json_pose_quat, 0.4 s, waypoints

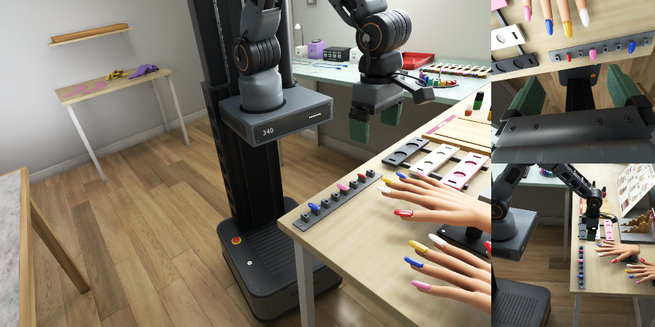R 488 59 977, 0 0 -100, 18 -98 0, 94. Base. Camera 913 -390 1271, -81 28 -51, 41 90 -15
{"arm": {"position": [0.488, 0.059, 0.977], "rotation": [0.000, -0.996, -0.091, 0.000], "gripper": 0.094}, "base": [0.000, 0.000, 0.000]}

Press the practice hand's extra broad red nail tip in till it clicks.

{"done": true}
